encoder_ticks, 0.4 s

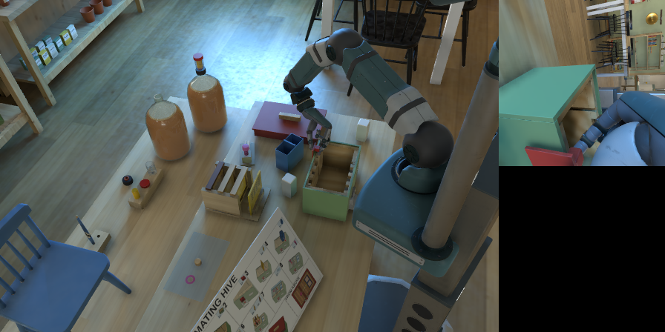R joints 18 66 78 88 126, 449 -106 947, -23 59 -78, -93 -38 -1, 9, tips 14 31 124, 15 63 125, 6 45 62. Torso joints 796. Base. Camera -165 808 2065, 49 -46 -74, -75 -66 -8
2252,2799,2933,3044,3483,9,14,31,124,15,63,125,6,45,62,796,0,0,2048

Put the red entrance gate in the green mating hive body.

2252,2799,2933,3044,3483,20,15,20,124,15,72,125,6,45,64,796,0,0,2048
